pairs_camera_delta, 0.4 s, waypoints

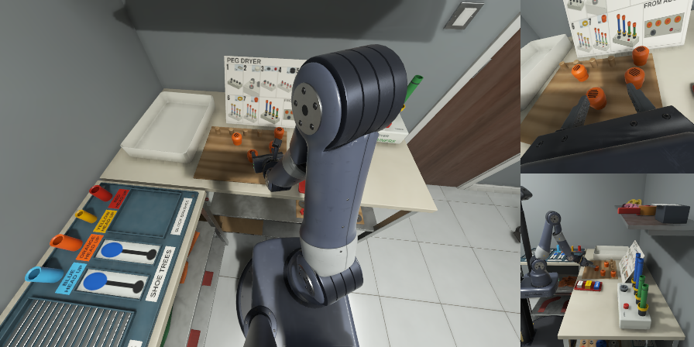R 12 -83 724, -19 -45 87, 98 -19 12, 71. Base. Head 0 56. Camera 643, 0 -56 -83

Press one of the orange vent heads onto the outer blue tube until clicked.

position x=-32 y=+14 z=-3 rotation rx=+0.1 ry=-2.7 rz=-3.3 | base forward=+0 left=+0 turn_left=+0.0
